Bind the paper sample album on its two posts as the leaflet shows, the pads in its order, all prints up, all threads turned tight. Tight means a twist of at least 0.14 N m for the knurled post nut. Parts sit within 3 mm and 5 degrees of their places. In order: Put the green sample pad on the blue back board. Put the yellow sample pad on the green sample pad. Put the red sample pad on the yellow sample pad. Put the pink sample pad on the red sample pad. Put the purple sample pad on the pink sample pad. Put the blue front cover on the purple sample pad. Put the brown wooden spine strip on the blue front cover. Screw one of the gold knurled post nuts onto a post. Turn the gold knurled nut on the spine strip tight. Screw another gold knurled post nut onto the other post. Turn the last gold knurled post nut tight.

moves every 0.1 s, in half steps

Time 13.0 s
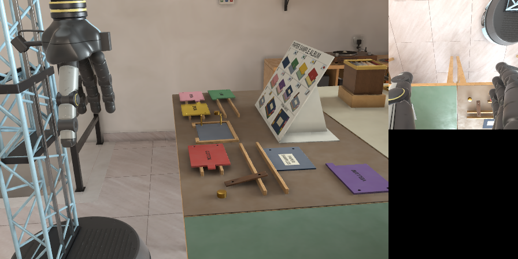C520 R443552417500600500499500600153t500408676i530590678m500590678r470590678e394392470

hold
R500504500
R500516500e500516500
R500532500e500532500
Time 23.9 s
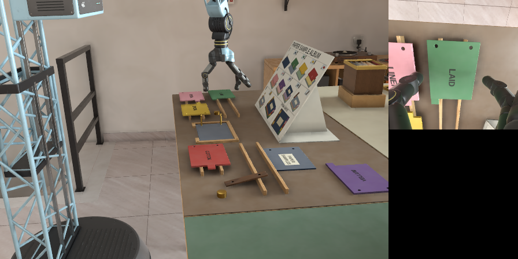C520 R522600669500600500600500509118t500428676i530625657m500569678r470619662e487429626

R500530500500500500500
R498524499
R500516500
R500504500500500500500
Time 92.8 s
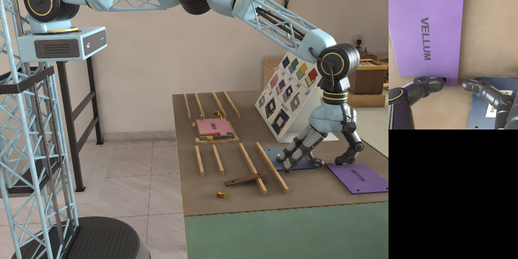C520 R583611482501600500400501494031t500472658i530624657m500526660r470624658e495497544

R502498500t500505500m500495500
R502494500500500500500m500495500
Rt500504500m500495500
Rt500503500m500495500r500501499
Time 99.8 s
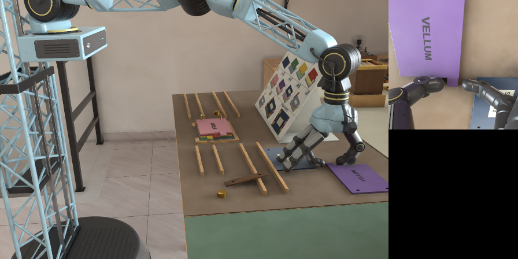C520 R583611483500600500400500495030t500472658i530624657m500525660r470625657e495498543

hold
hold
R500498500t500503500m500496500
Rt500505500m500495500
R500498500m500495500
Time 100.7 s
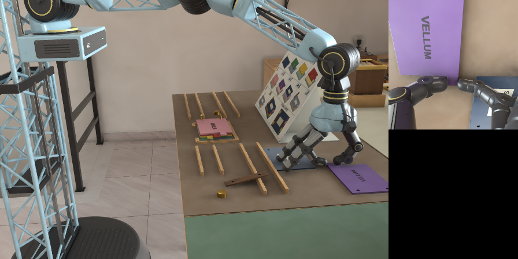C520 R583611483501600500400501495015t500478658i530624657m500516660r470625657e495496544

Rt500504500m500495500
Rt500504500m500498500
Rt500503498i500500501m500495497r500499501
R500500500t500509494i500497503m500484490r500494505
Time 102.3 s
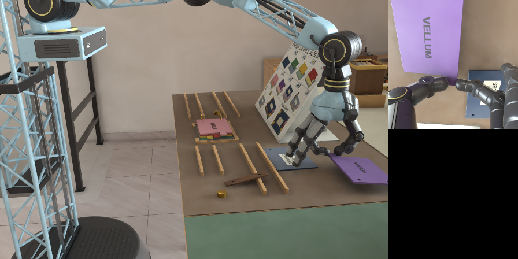C520 R583603483501600500400501495012t500479660i530599675m500514660r470598675e495491545

hold
R500496498i500498500
R498478500e504488509
R493460504i500497501m500473483
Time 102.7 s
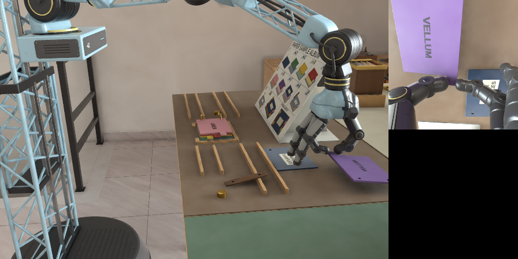C520 R583601483501600500400501495012t500479660i530596675m500514660r470594676e495490545

R475448516500496498500
R453450528500492498500
R437458538500490498500
R424472545500490500500
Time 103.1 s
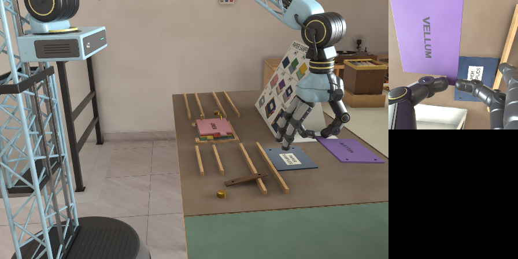C520 R573592489503600500401503489012t500479660i530595676m500514660r470594676e494471554

R415484547500488500500
R405488551500484500500
R396488556500480500500
R391488559500466500500
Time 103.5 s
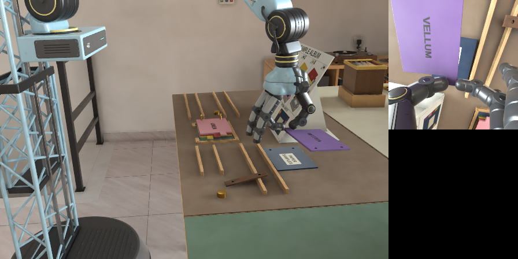C520 R554590500504600501403505477012t500479660i530595676m500514660r470594676e489450562

R391490559500448500500
R398492555500434500500
R407494551502426500500
R420496546502424501500
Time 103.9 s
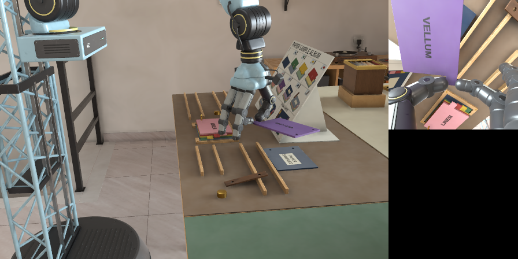C520 R533588511505600503425506435012t500479660i530595676m500514660r470594676e478431561

R432496541502424501500t500520485m500474483
R442498541502424501500
R445498538502424501500
R449500537504424501500
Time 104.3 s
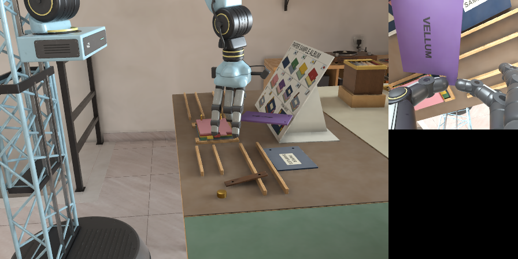C520 R521588520503600506470506405012t500479660i530595676m500514660r470594676e470423555

R453500538504424501500
R458500539504424501500
R462498540502424500500
R468500540502424500500
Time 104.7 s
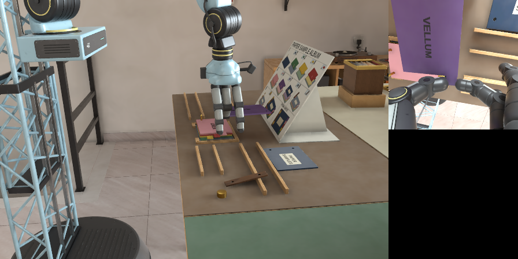C520 R513588528499600507525507403012t500479660i530595676m500514660r470594676e465418551

R473502541504424501500
R481502541505424503500
R485502541503424503500
R494504543502424501500
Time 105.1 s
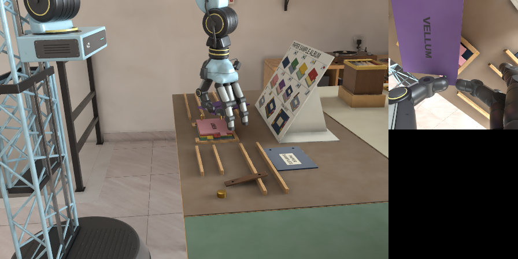C520 R509588536493600507572510431012t500479660i530595676m500514660r470594676e463417549

R502504543502424501500
R510506543503426503500
R518506543503426503500m500474484
R522508542500428502500
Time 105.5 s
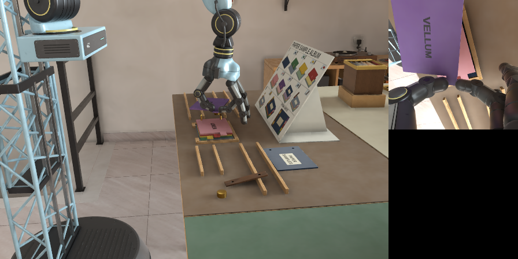C520 R512590545489599504597512478012t500479660i530595676m500514660r470594676e465419551

R521510538500434502500
R517520529500452502500
R510530516500474500500
R503528503500490500500
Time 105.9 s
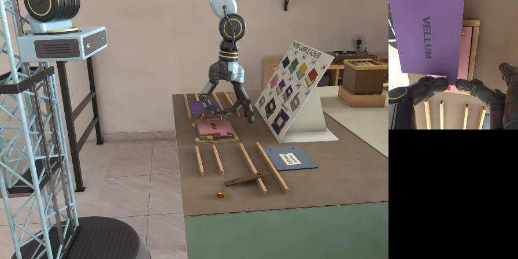C520 R515594550487599500599513508012t500479659i530595676m500514661r470594676e469423554

hold
hold
hold
hold
Ri500511495r500511494
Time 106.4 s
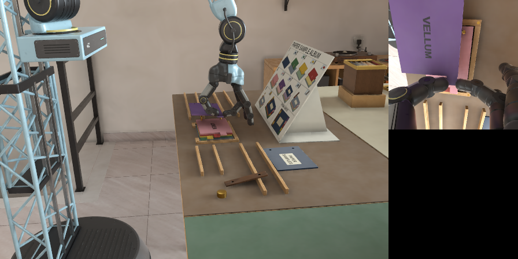C520 R515595550487599500599512508012t500479659i530595676m500514661r470594676e470424554

Ri500516491r500516491
Ri500516491r500516491
Ri500515489r500516490
Ri500515489r500515489
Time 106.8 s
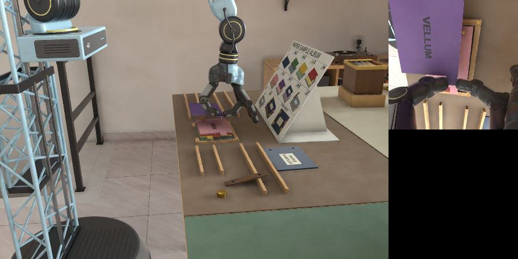C520 R515595550488599500599512508012t500479659i530613666m500514661r470612667e470424554

Ri500514489r500513489
Rr500509492
hold
hold
